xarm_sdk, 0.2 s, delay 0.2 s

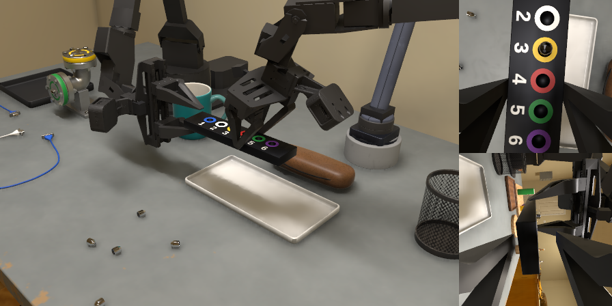R 304 -153 128, -7 100 -1, 0 1 100, 36. L 293 -44 129, 3 -34 -94, -100 -9 0, 44. Camera 780 395 460, -62 -62 -48, -70 71 0
right.set_servo_cartesian([304.3, -153.1, 128.3, 90.4, -0.3, -175.7])
right.set_gripper_position(463)
left.set_servo_cartesian([293.1, -44.5, 129.0, 180.0, -19.9, -84.8])
left.set_gripper_position(564)

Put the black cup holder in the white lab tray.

right.set_servo_cartesian([301.0, -156.8, 127.8, 90.4, -0.5, -175.2])
right.set_gripper_position(510)
left.set_servo_cartesian([293.8, -44.1, 128.8, 180.0, -20.0, -84.8])
left.set_gripper_position(435)
